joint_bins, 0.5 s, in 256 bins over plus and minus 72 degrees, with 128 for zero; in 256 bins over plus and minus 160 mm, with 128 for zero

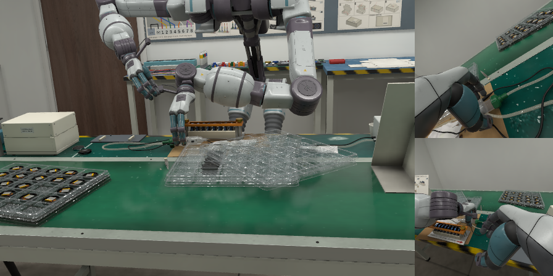R joints 70 98 -72 137 82 -17 37, 459 -277 165, -10 57 -82, 98 17 0, 50, tips 21 23 153, 34 94 155, 9 93 155. L joints 68 15 -72 109 -4 -106 81, 639 -93 31, 16 8 -98, -95 -26 -17, 52, tips 21 -22 153, 30 -94 154, 6 -95 154. Torso joints 440. Base. Camera 1962 519 441, -90 -35 -27, -34 94 -6

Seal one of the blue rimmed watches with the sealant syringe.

128 128 128 128 128 128 128 108 128 128 128 128 128 128 128 128 128 128 128 128 128 128 128 128 80 129 121 128 128 134 128 128 135 129 128 128 128 128
